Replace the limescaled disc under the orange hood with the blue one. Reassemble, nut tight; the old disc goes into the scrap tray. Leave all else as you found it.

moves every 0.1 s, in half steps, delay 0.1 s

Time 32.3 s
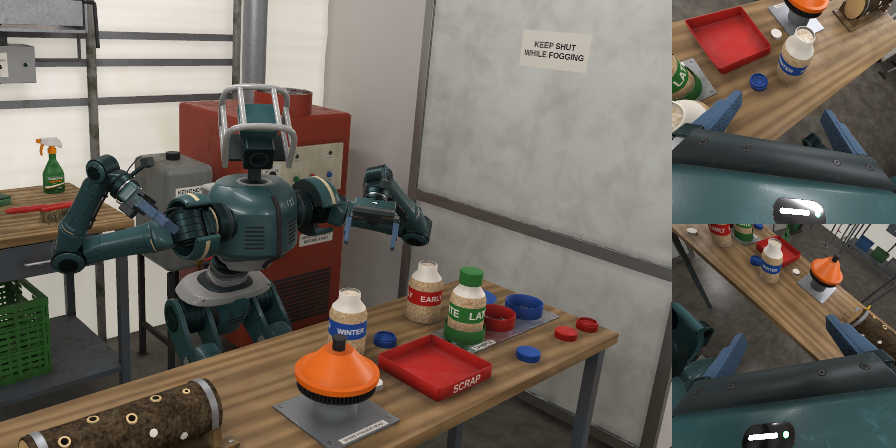C517 R408633646580554474500457410110e332668683 L528649682491568427400494507110e568662767

hold
R500496500 L500496500
R500488500e500488500 L500488500e500488500
R500478500e500476502 L500476500e500476502
R500466500e500466502 L500466500e500466502
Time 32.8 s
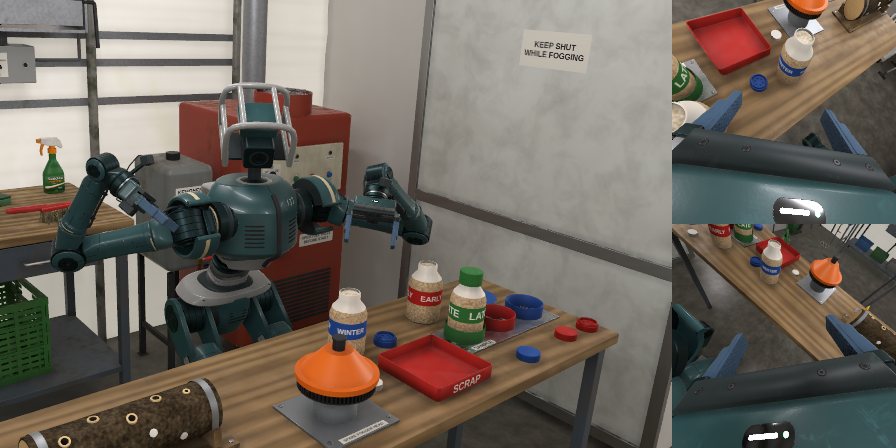C517 R408631646580554474500457410110e332667682 L528647682491568427400494507110e568661766

R500456500e500456498 L500456500e500458498
R500446500e500448494 L500446500e501450496
R500448500e500450494 L500448500e501450496
R500456500e500456498 L500456500e500456498
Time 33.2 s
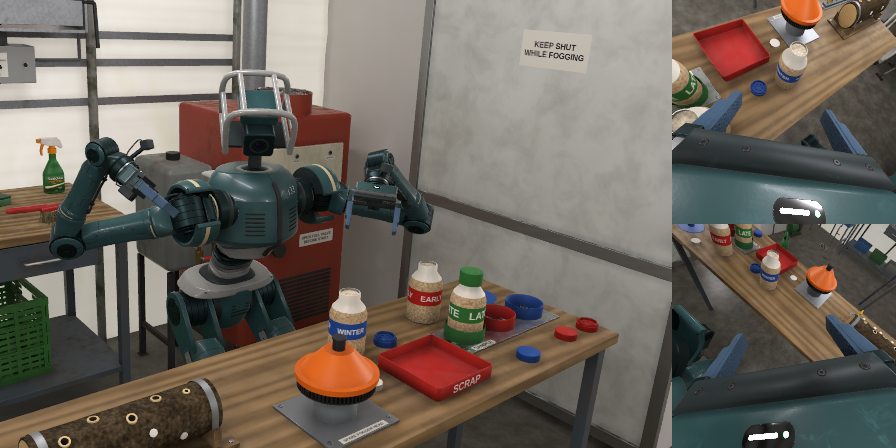C517 R408623646580554474500457410110e332657682 L528639682491567427400494507110e568652766

R500460500e500460500 L500460500e500460500
R500458500e500458500 L500458500e500458500
R500460500e500460502 L500460500e500460500
R500460500e500460500 L500460500e500460500
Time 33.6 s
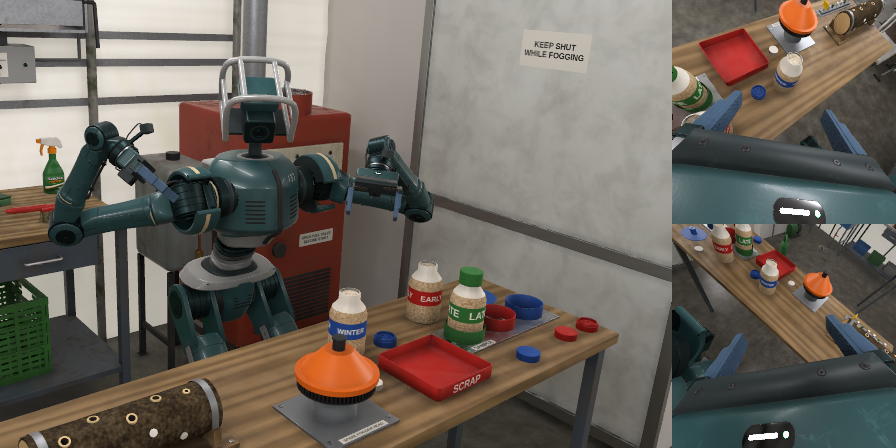C517 R408612646580554474500457410110e332648681 L528628682491568427400494507110e568642766

R500462500e500462500 L500462500e500462500
R500462500e500464500 L500462500e500462500
R500462500e500462500 L500462500e500462500
R500464500e500462502 L500464500e500462502
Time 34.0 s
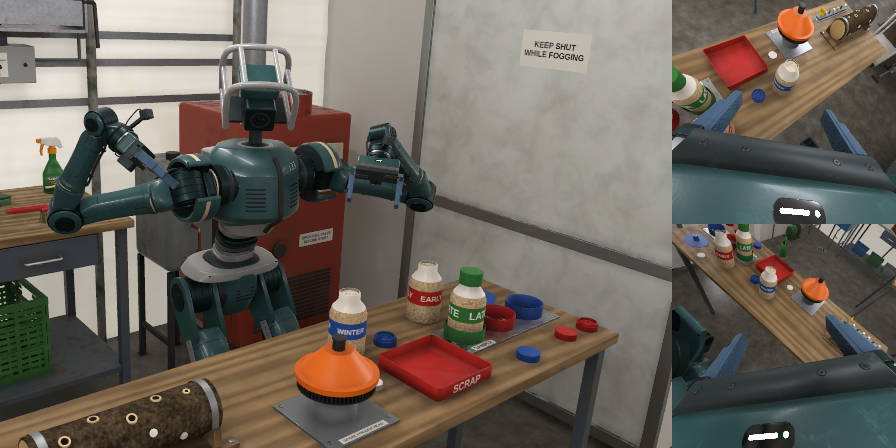C517 R408605646580554474500457410110e332640681 L528621682491568427400494507110e568634766

R500464500e500464502 L500464500e500464500
R500464500e500464500 L500464500e500464500
R500466500e500466500 L500466500e500466500
R500468500e502468500 L500468500e500468502
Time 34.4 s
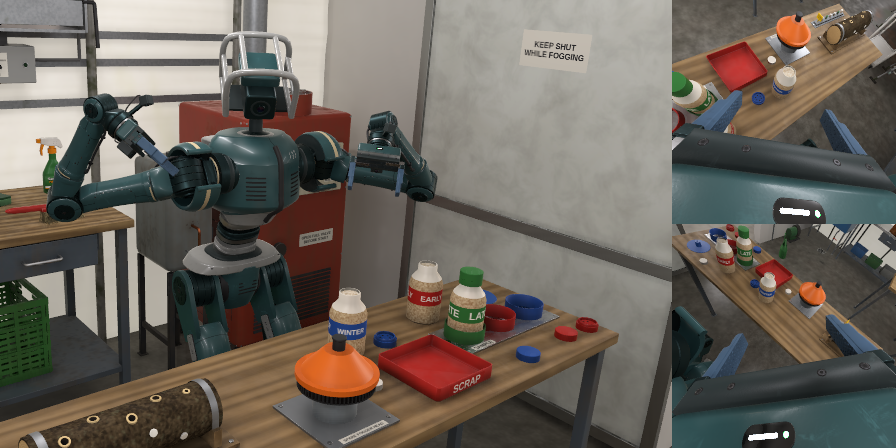C517 R408597646580554474500457410110e332631681 L528613682491568427400494507110e568626766

R500464500e501464502 L500462500e500462502
R500464500e500462506 L500464500e499462504
R500472500e500470510 L500474500e499468506
R500484500e500482506 L500486500e499482504
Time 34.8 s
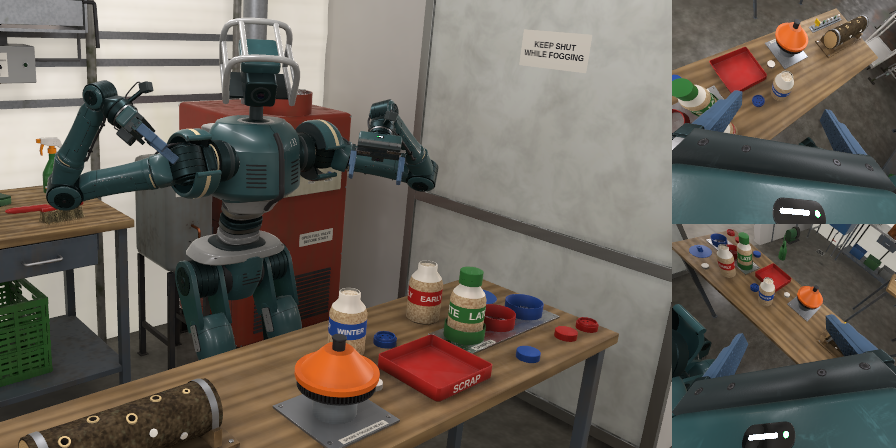C517 R408588646580554474500457410110e332624682 L528605682491568427400494507110e568618766

hold
hold
hold
hold
hold
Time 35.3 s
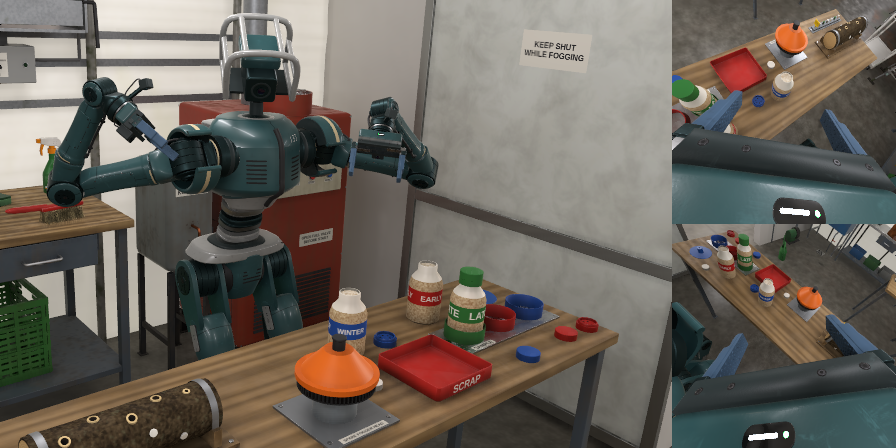C517 R408587646580554474500457410110e332622683 L528604682491568427400494507110e568616767

hold
B501498500
B502494500
B503491500
B503488500
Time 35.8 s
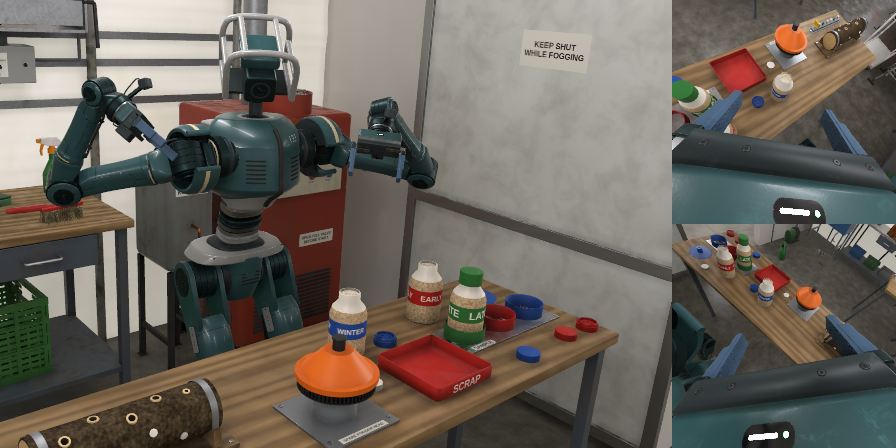C517 R407587645580554474500457410110e331622682 L527604681491568427400494507110e567616766

B504485500
B505482500
B506479500
B507477500
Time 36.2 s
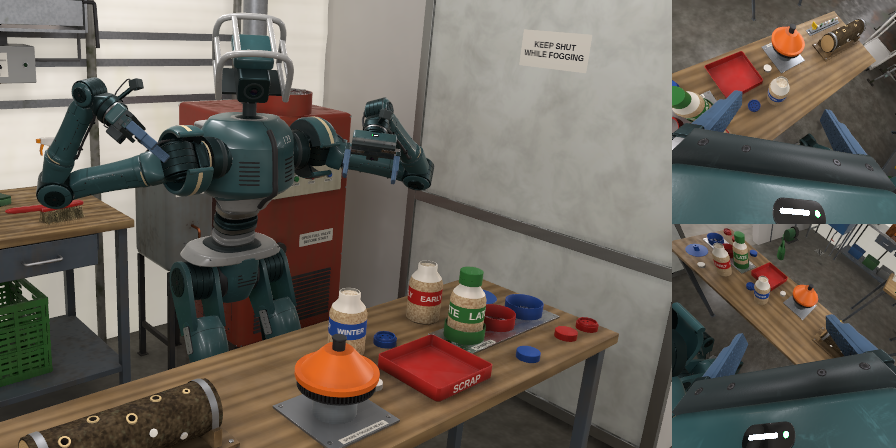C517 R403587639580554474500457410110e328622676 L524603675491568427400494507110e564616760

B507474499
B508472499
B509470500
B510468500
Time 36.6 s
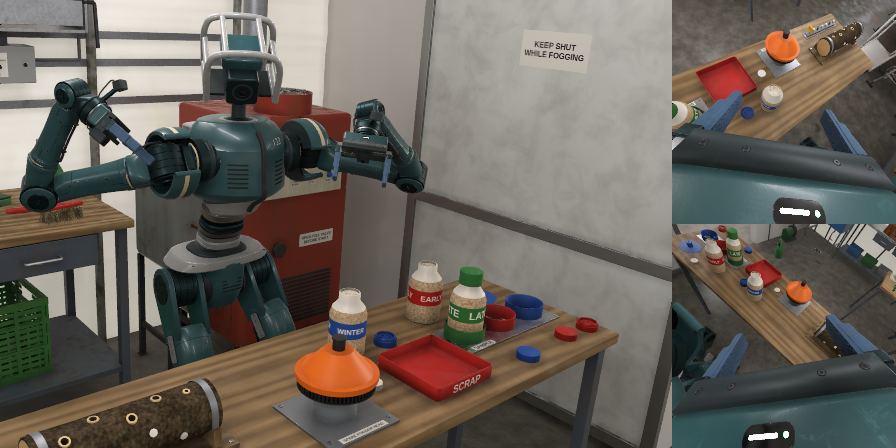C517 R397587629580554474500457410110e322622667 L517603664491568427400494507110e558616750

B510466500
B510464500
B510463500
B511462499
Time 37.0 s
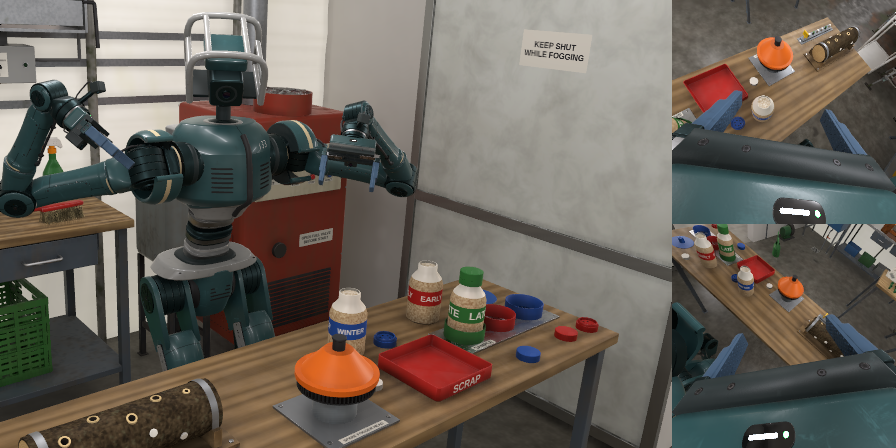C517 R389587616580554474500457410110e314622654 L509603651491568427400494507110e550616738

B511461499
B511461499
B512461500
B512460500
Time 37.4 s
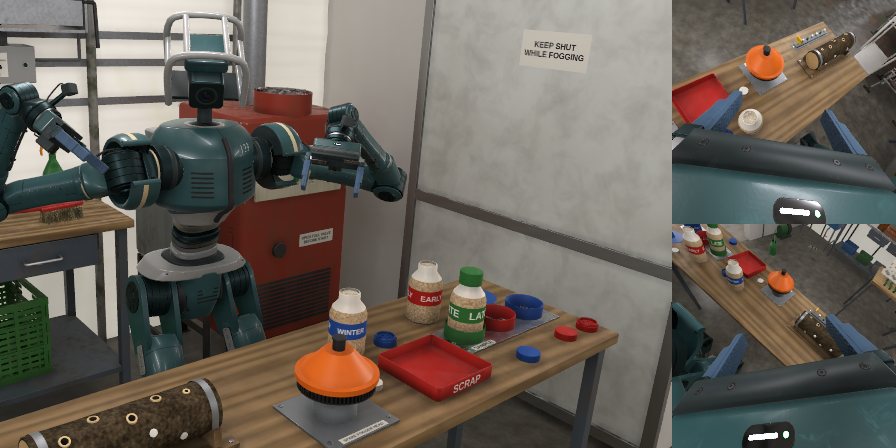C517 R379587601580554474500457410110e304622640 L499603636491568427400494507110e541616723

B512460500
B511460499
B511461499
B511462500
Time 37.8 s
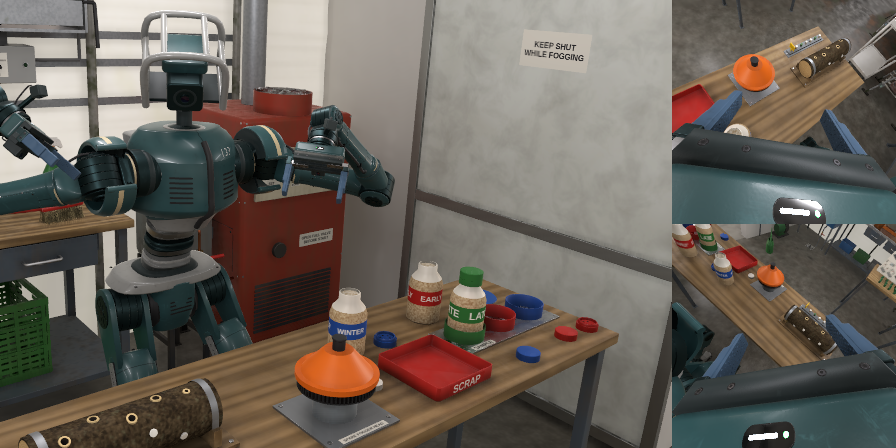C517 R369587586580554474500457410110e295622625 L490603621491568427400494508110e531616707

B511463500
B510465500
B510466500
B509468500
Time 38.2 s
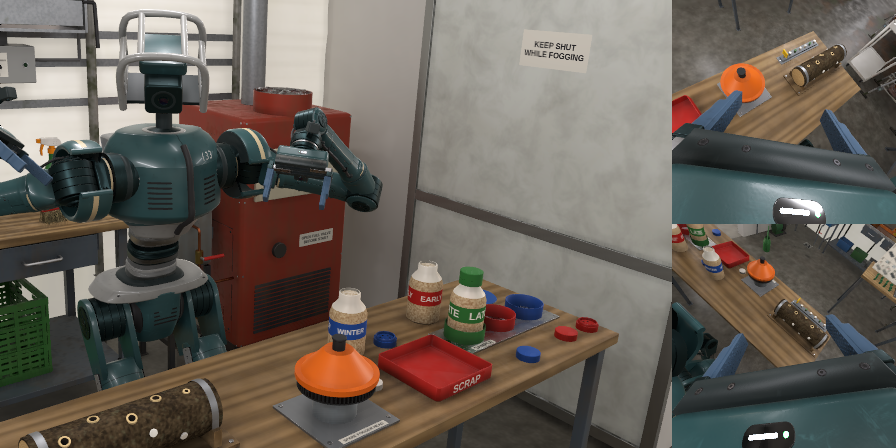C517 R361587572580554474500457410110e286622611 L481603607491568427400494508110e522616693

B509470499
B508472499
B507474500
B507477500
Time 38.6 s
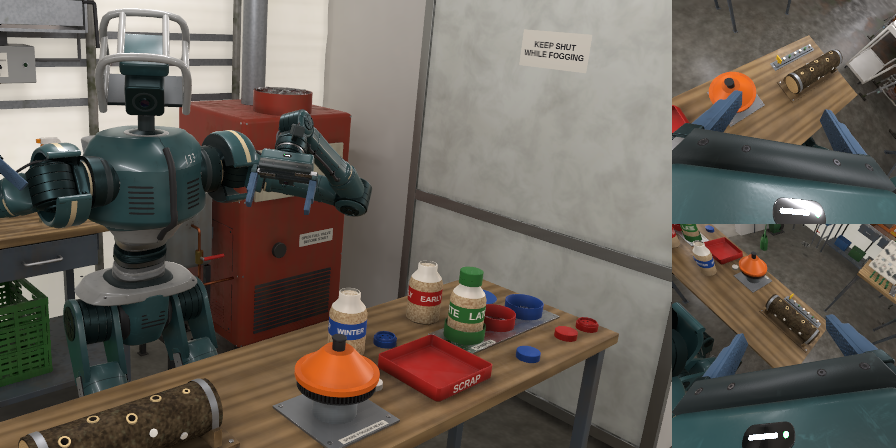C517 R353587561580554474500457410110e278622599 L474604596490568427400494508110e515616682

B506479500
B505482500
B504485500
R500500502 B504488500
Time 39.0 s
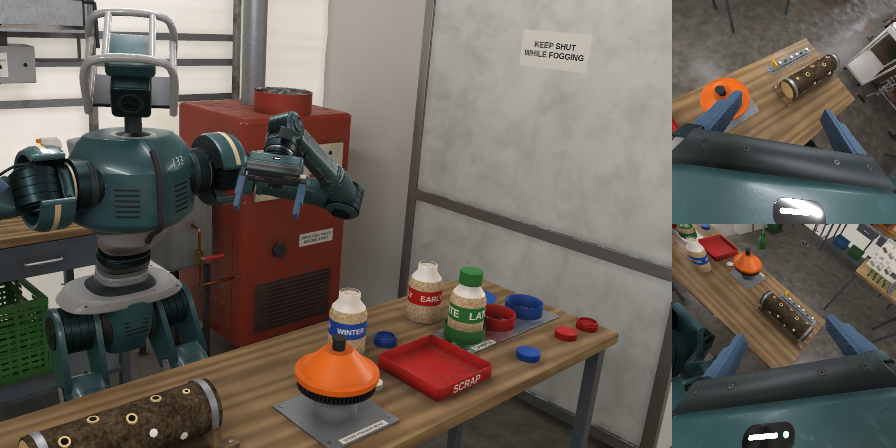C517 R348587554580554474500457410110e273622591 L469603588490568427400494508110e510616674

B503491500
B502495500
hold
hold
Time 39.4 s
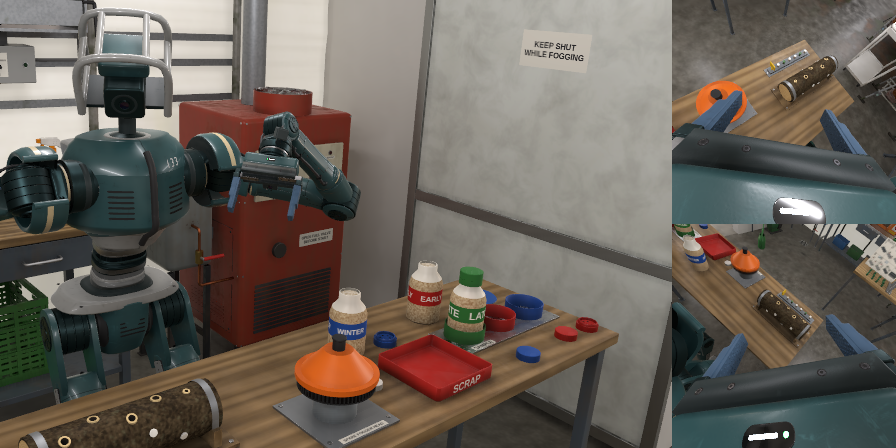C517 R347587551580554474500457410110e271622588 L467603585490568427400494508110e508616670

hold
E513503
E538508
E572516
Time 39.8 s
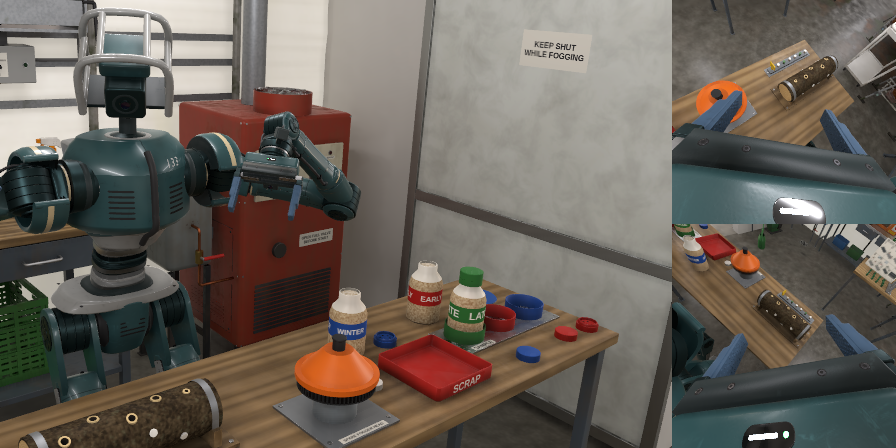C517 R347587551580554474500457410110e271622588 L467603585490568427400494508110e508616670

E604523
E629529
E641531
E640531
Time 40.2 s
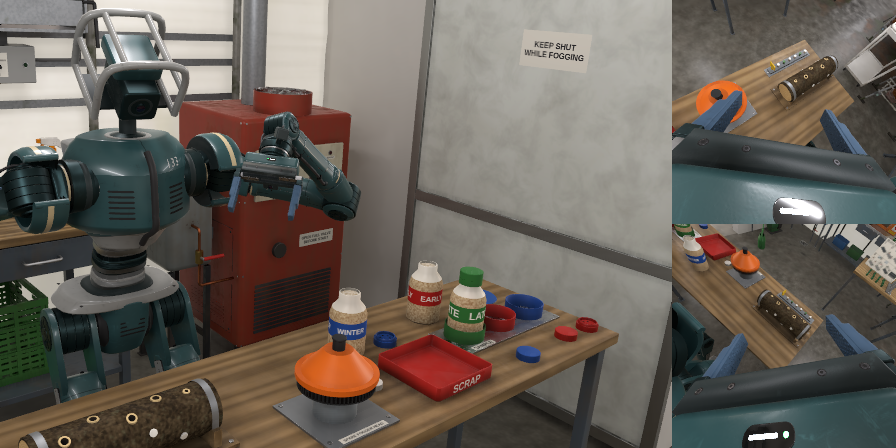C517 R347587551580554473500457410110e271622588 L467603585490568427400494508110e508616670

E624527
E597521
E560513
hold
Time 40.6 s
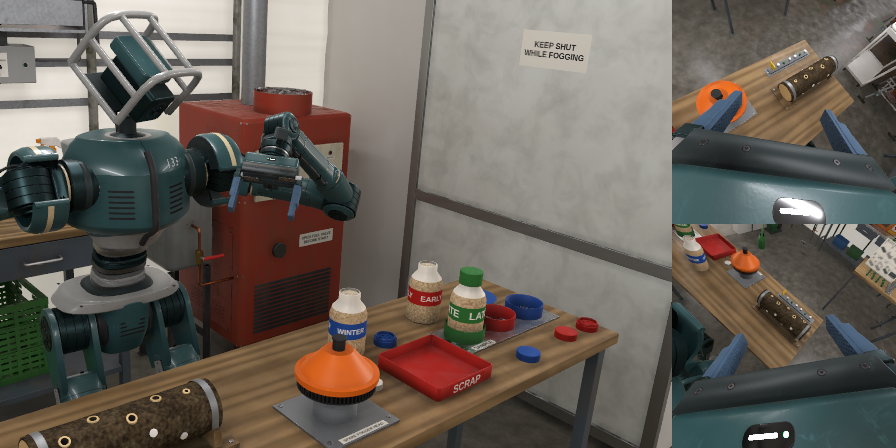C517 R347587551580554474500457410110e271622588 L467603585490568427400494508110e508616670

hold
hold
hold
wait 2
R512492490502500499460 L507502502501504498460
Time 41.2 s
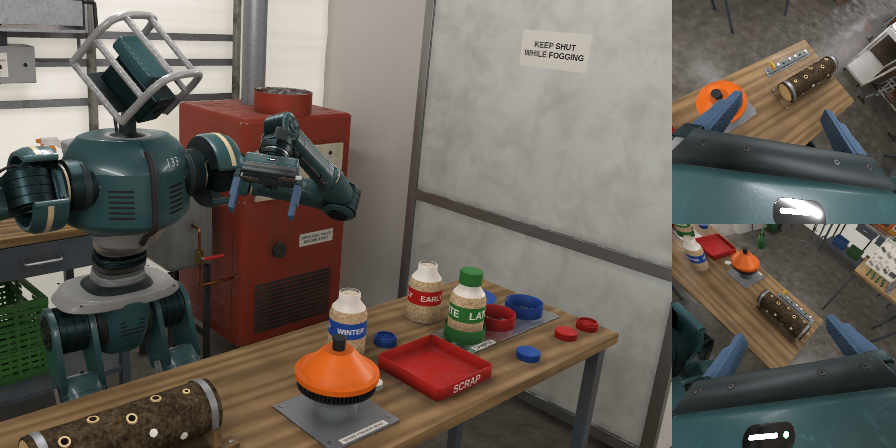C517 R347587551580554474500457410110e271622588 L467603585490568427400494508110e508616670

R526484482504500501460 L516504504503512495460
R549474469506500500460 L529508508503520491460
R567470459506500500461 L539512511507526488460
R584474460508498500500 L545514512508532485464
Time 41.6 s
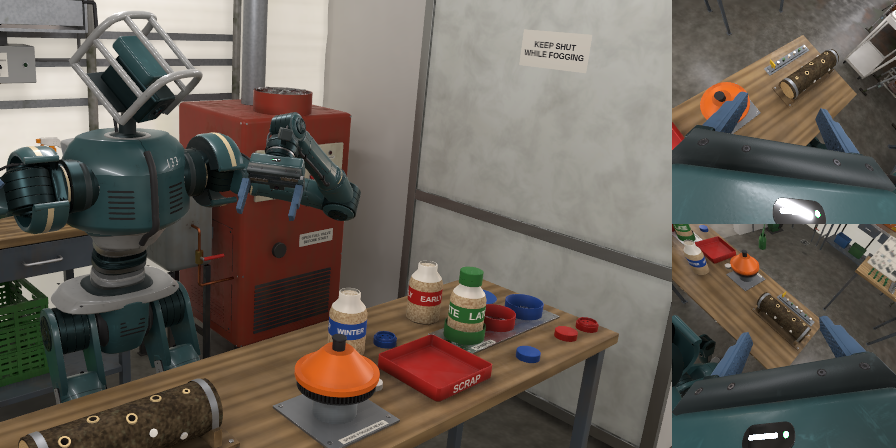C517 R352584547580555475500459409090e271615581 L471604586487569429401498516091e508617673

R596482465508498500500 L547516511507534483500
R602492472506500500500 L548518513507534483500
R606500477506500500500 L548518515507534483500
R610508484506500498500 L548516515507532483500
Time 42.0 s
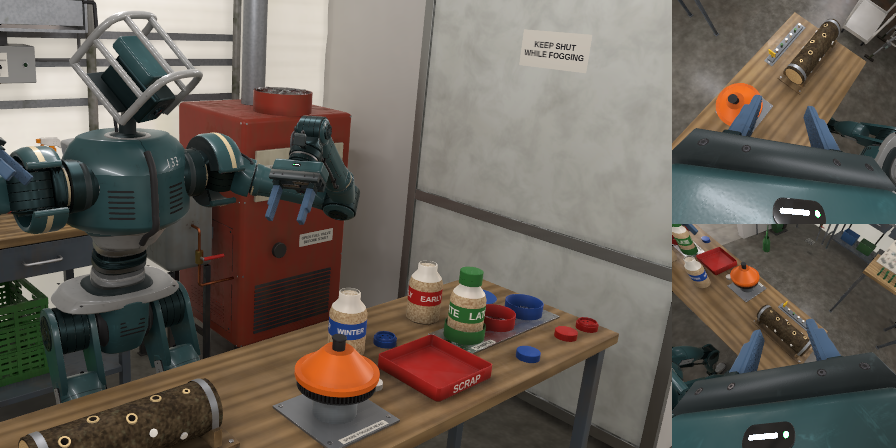C517 R372580540580557479501465406060e278603562 L480608589479575437408507540056e507618677

R611512488506500498500 L550518512507532483500
R607520493506500500500 L550520512507534483500
R604526498506500500500 L550522512507534483500
R602532505504500499500e575490442 L548522515507534483500
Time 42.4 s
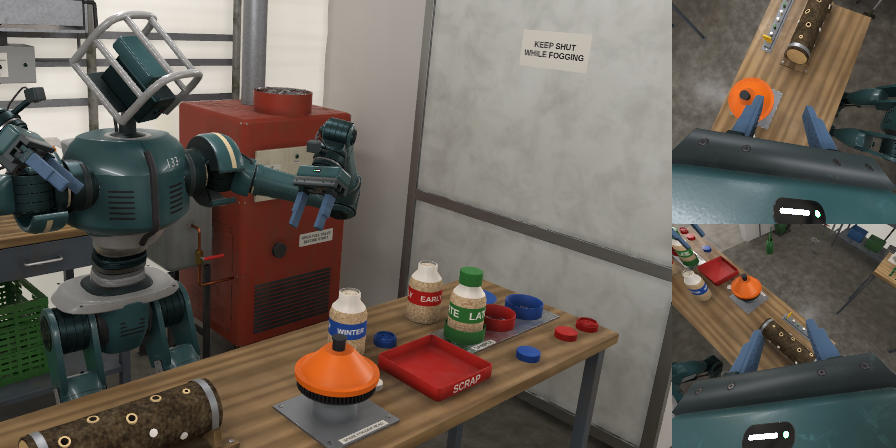C517 R395582537580558483501469405060e293598542 L491612592474581448422514561055e507617677

R599534510504500499500e573488451 L548522515509534483500e504476505
R596540515504500501500 L550522514509534483500e505464511
R596548519506500500500 L552522514507532483500e504470507
R592556527506500500500 L550526514507532483500e502480501
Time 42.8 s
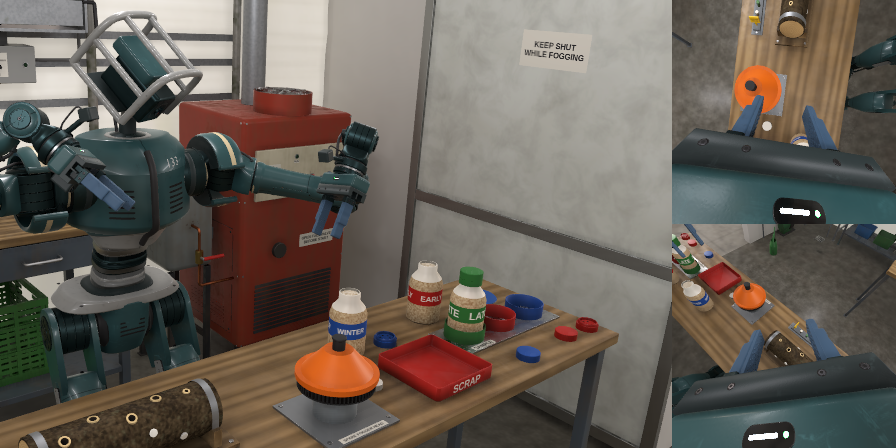C517 R415589538580558485502473404060e310596530 L500616595472587459440518578055e508613677

R587558532506498498500 L548526513507532483500e502480499
R580560539506498498500 L550526512507534483500e502474499
R575564540506500500500 L552526514507534483500e501476498
R570566544506500500500 L552528514507534483500e501474498
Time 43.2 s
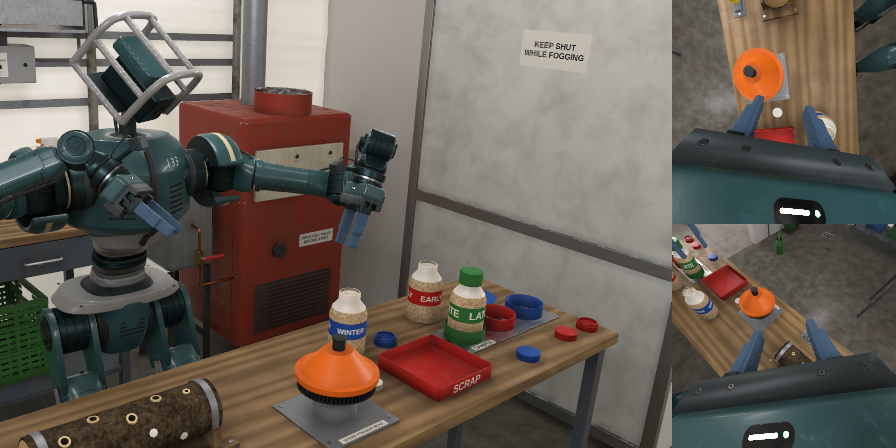C517 R436602546580559489502478402060e328598524 L512622598474593472466518592055e509608677

R566568547508500500500 L552530514507534483500e501478496
R569568548508498500500 L554528513506532484500e500492487
R571566543508498500500 L552530512507532483500e500492487
R581562534508498500500 L552534512507534483500e502486491
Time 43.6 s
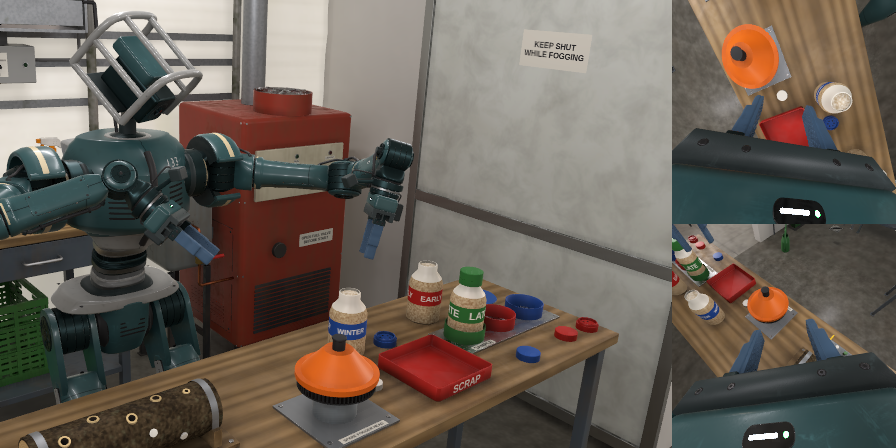C517 R451616555580559493503484401060e345603522 L524628602480596483492516598055e509604676

R590552521508500500500 L554530513507534481500
R596548515508500500500 L556532512507534481500
R597544509508498500500 L556534512507534483500
R596544507508498500500 L552534512508532485500
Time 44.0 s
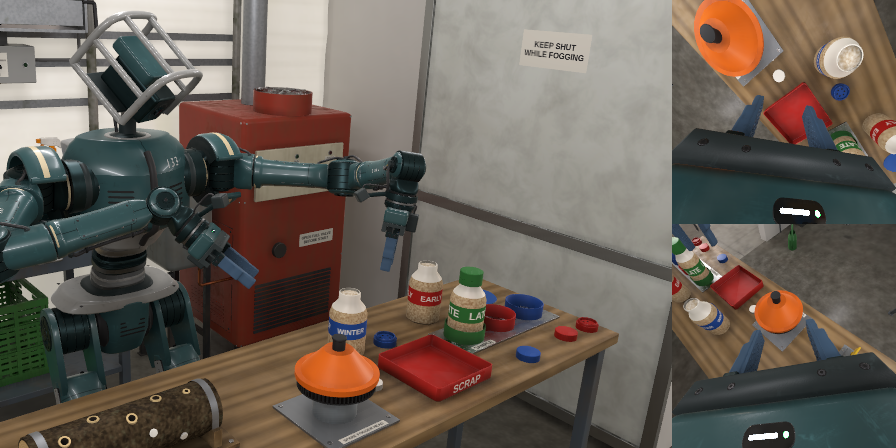C517 R468627561580560496503490401060e363611524 L534634604488599492515510598055e509602673

R595542505508500500500 L547532511506530486500
R596544507508500500500 L538524507505524488500
R593546505508500500500e568518538 L525516505503516491500
R572544503e552514533 L511506501
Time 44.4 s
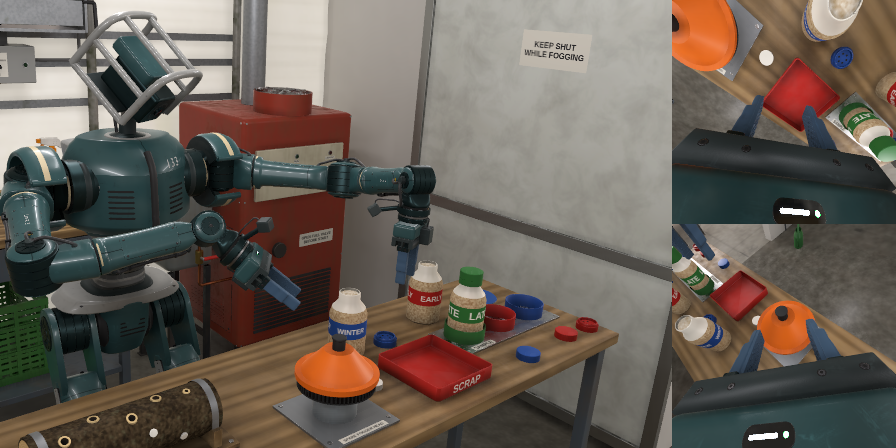C517 R491638563580560502504497400060e380616531 L545642607498600499540502592055e509603671

R548542500502500499500 L502502501
R525532499502500499500
R508518498
R499508498
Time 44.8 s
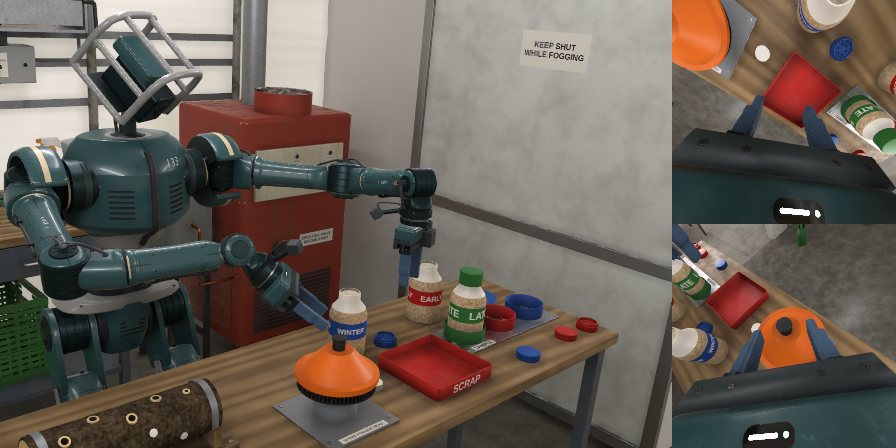C517 R503647564580560504505500400060e388620537 L547643608500600500543500590055e509603671

hold
hold
hold
hold
R506506500500500500490 L500500500500530500500
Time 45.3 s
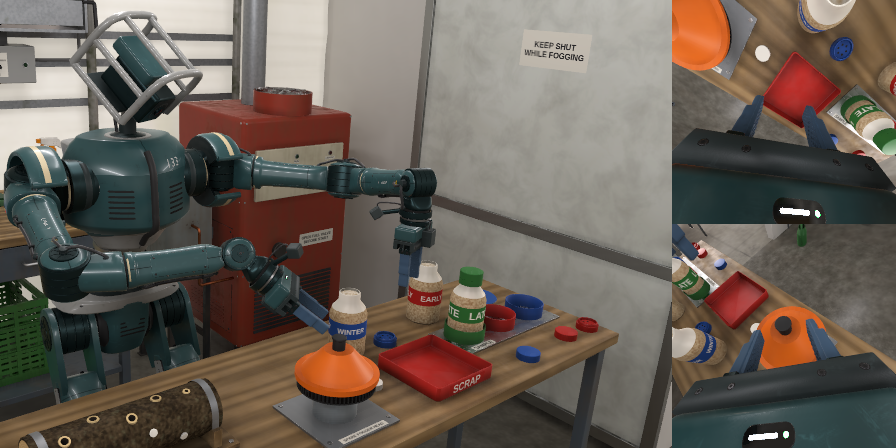C517 R503648564580560504504500400060e388620537 L547643607500600500542500591055e509603671

R513512500 L500500500500556500500
R522522504 L502500499499544498500
R530530503
R533534505 L500500500500502500500
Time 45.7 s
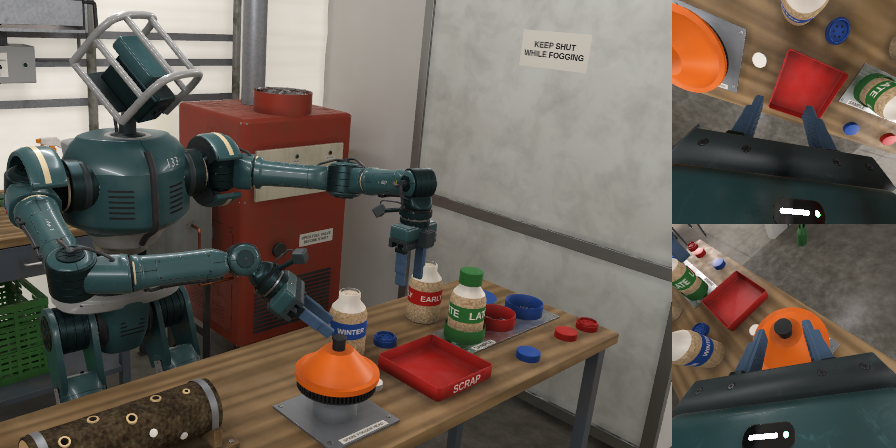C517 R506651564580560504504500400050e390621539 L547643607500600500565500576055e509603671

R528532504
R520528503
R513522500
R508516500
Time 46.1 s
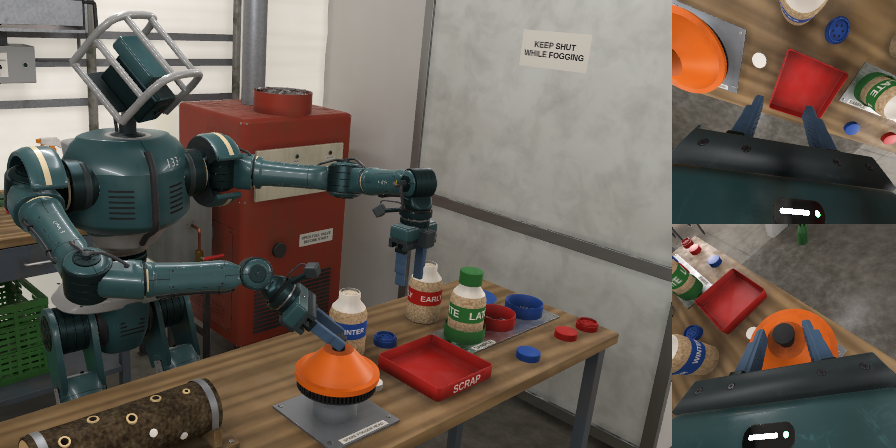C517 R512658565580560504504500400050e395624544 L547643608500600500566500576055e509603671

R504510501
hold
hold
R500500500500500500460
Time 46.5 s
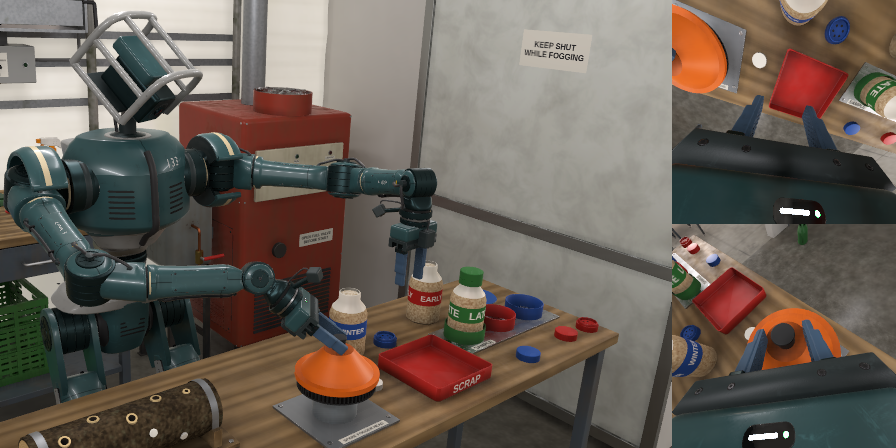C517 R513660565580560504504500400050e396625545 L547643607500600500565500576055e509603671

R500500500500500500460
R500500500500500500460
R500500500500500500465
hold
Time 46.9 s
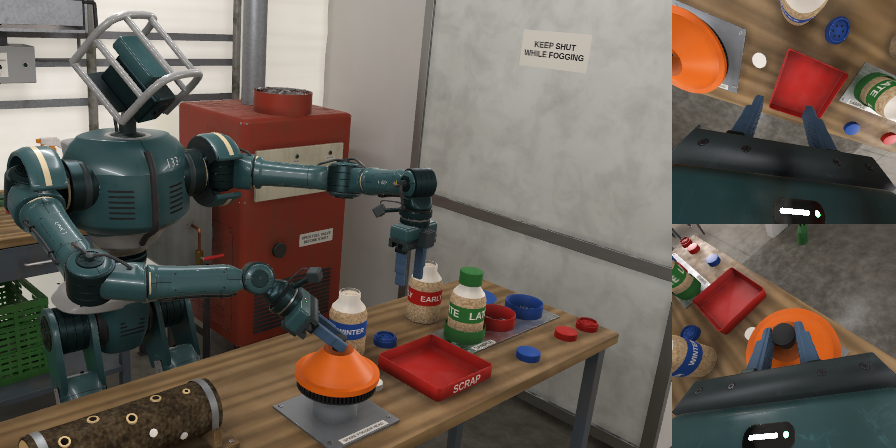C517 R513660565580560504504500400029e396625545 L547643607500600500565500576055e509603671

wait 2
R500490500
R500476500
R500452500
R499436498
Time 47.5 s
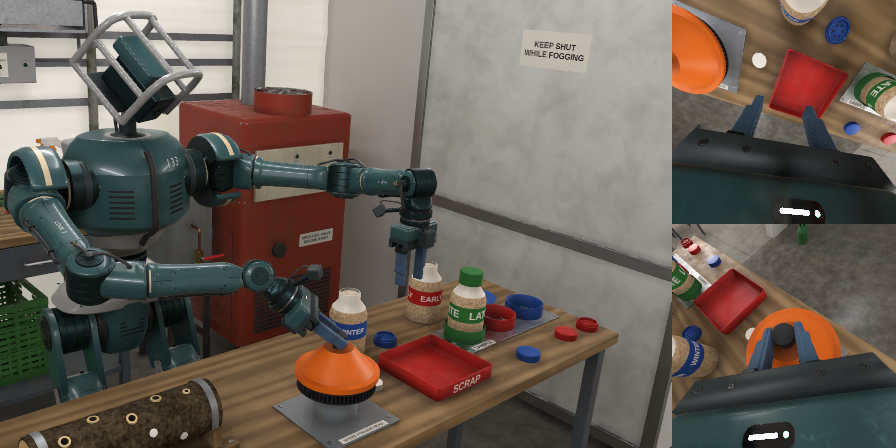C517 R513658565580560504504500400028e396624545 L547643607500600500565500576055e509603671

R493432492
R481436479 L498500499
R462446457499504498500 L491502490500502500500
R446460437500506500500e444478454 L480506477500504500500
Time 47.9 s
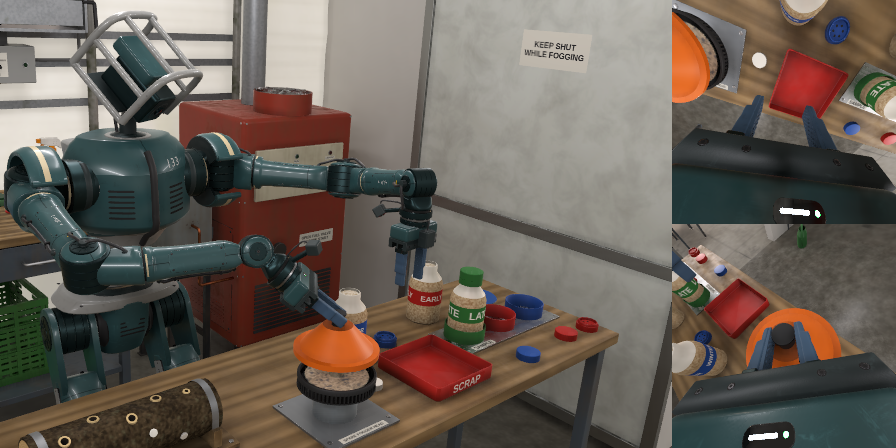C517 R511644563580560504505500400028e394618541 L547643607500600500565500576055e509603671

R434468426502506499500e433482451 L464512456500506500500
R431472423500506500500e428484455 L451516442500508500500
R430474419500506500500 L442520432500510500500
R427472417500506500500 L439522429500510500500
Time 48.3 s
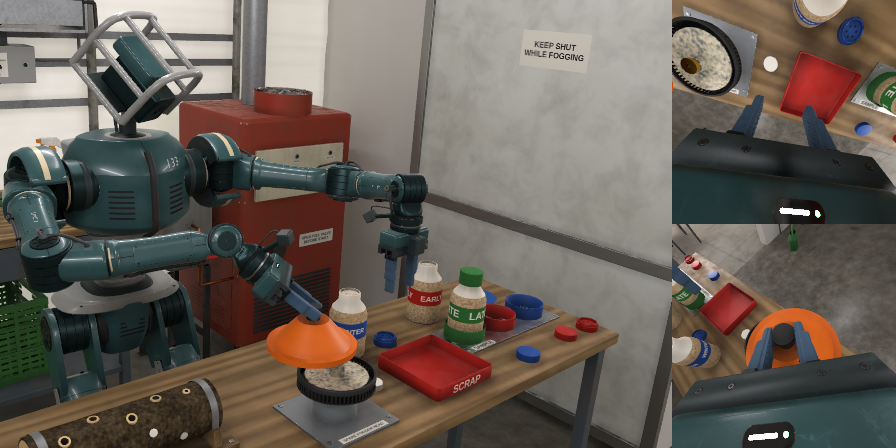C517 R498637548580560500500500400028e381614531 L540645599500600500569500573055e508604666

R427474415500506500500 L436522427500510500500
R427472417500506500500 L436520427500510500500
R427472417500508500500 L436522425500512500500
R427472417500508500500 L438524425500512500500
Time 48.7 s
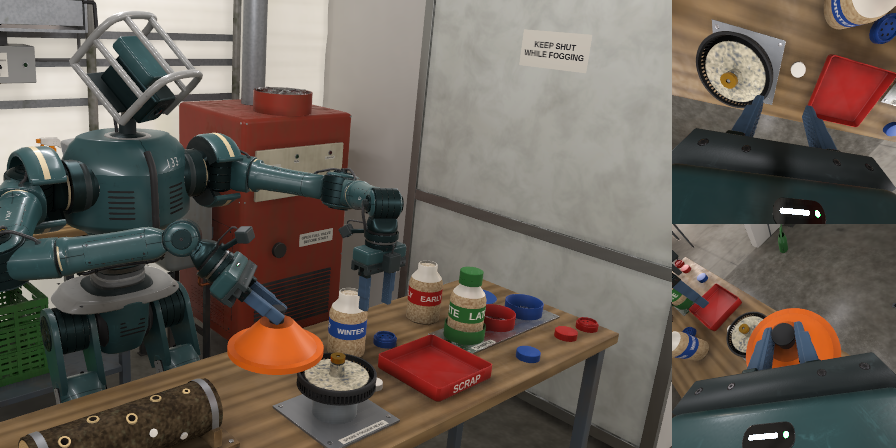C517 R482631530580560496495500400028e364612525 L527650583500600500574500567055e506606655

R430476421500506500500 L443524436500510500500
R436476427500506500500 L451526448500510500500
R450482446 L463530461498510501500
R468488464500502500500 L473530473498510501500
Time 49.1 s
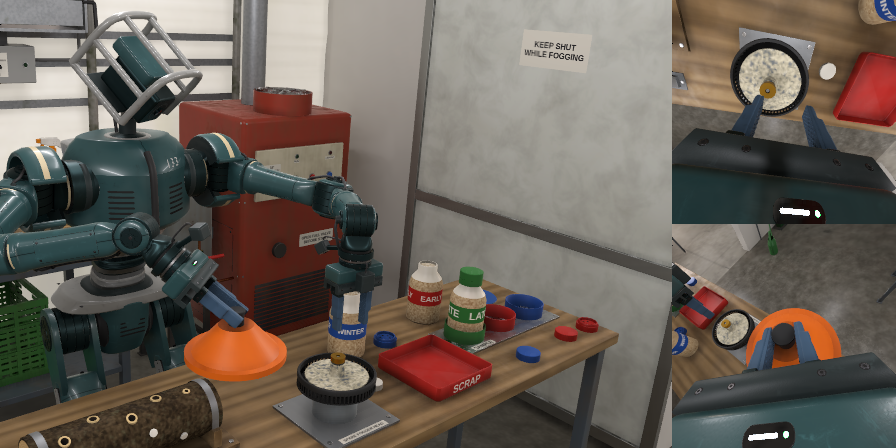C517 R467625513580559492490500400028e350610522 L514655569500600501579499561055e502608643

R486494481500502500500 L485522484
R496498495 L491514492500504500500
L497508497
hold
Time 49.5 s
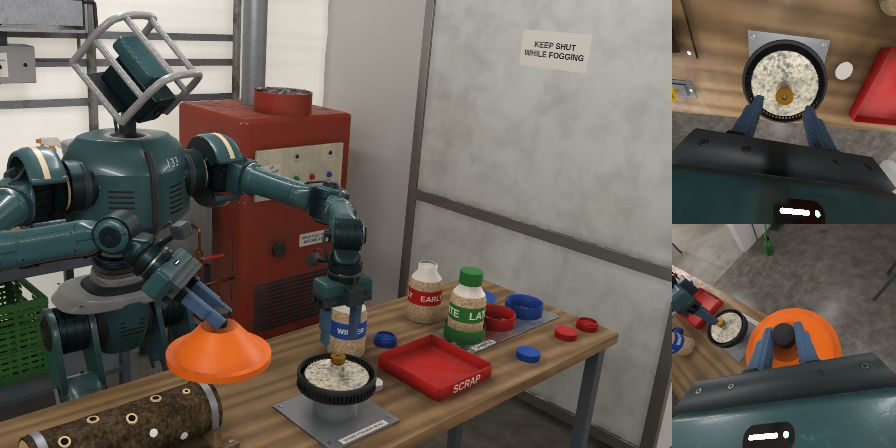C517 R463624509580560491489500401028e346610522 L510660565500600500582500557055e500610639

L500500500
hold
hold
L500506500500500500489
L501514502
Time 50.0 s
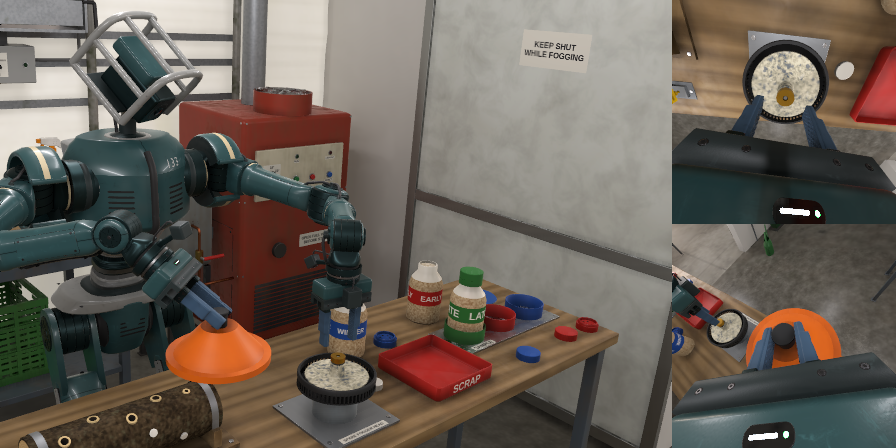C517 R463624509580560491489500401028e346610522 L510660565500600500583500556055e500611639

L502528501
L502536501
L500538500
L500530500
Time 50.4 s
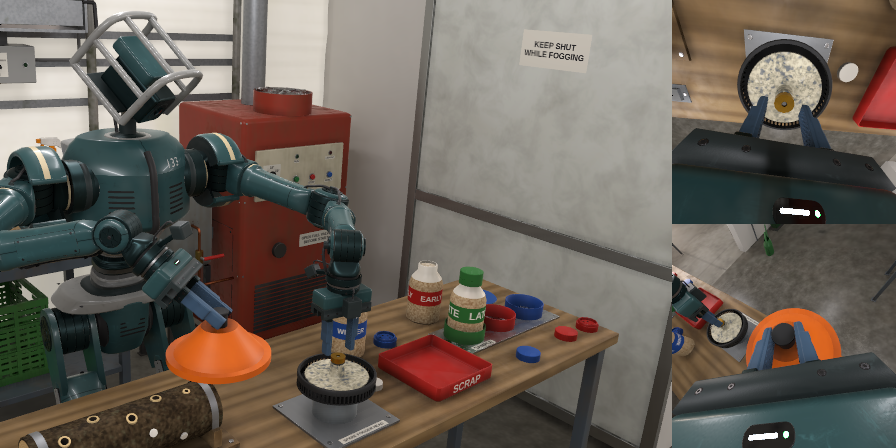C517 R463624509580560491489500401028e346610522 L510667565500600500583500556044e500613640

L500520500
L500510500
L502504499
hold
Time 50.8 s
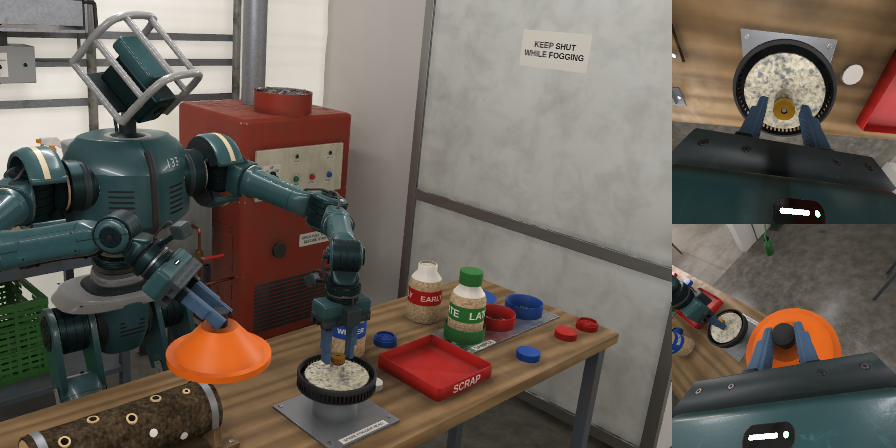C517 R463624509580560491489500401028e346610522 L510670565500600500583500556044e499615640

L500500500
L498500501500500500460
L500500500500500500460
L500500500500500500460
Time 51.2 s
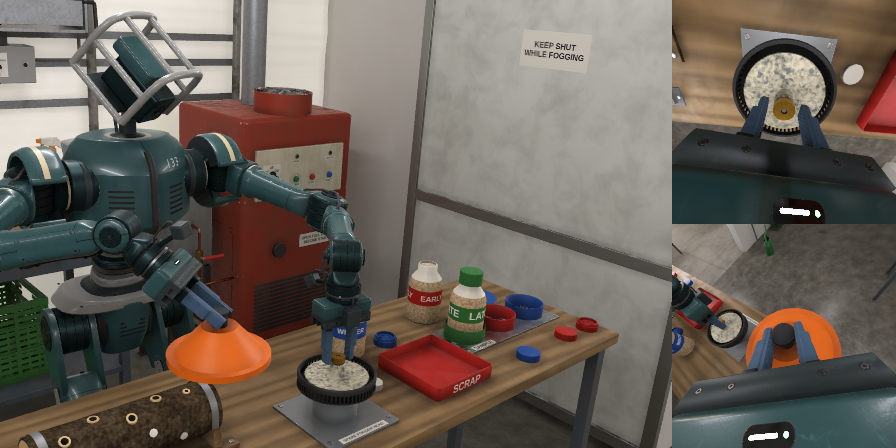C517 R463624509580560491489500401028e346610522 L510670565500600500583500556038e499615640

L500498500500500500467
hold
hold
L500498500500492500500
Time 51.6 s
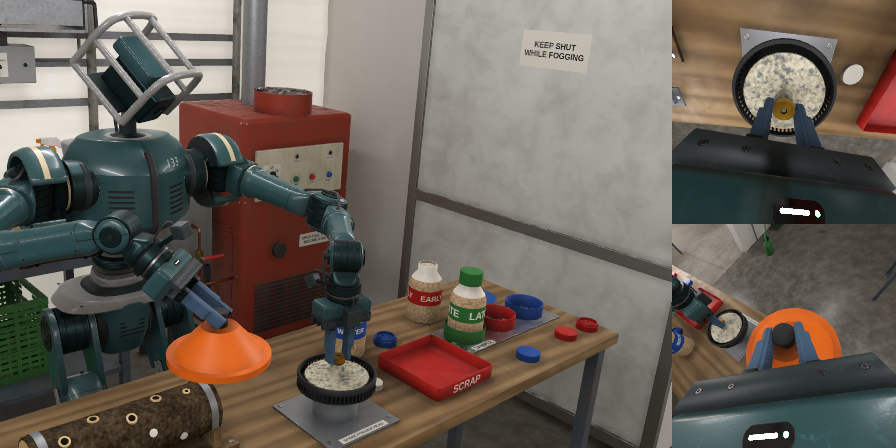C517 R463624509580560491489500401028e346610522 L511671565500600500583500556029e499615640

L500498500500454500500
L500498500501412502500
L500498500501392502500
L500498500501386502500
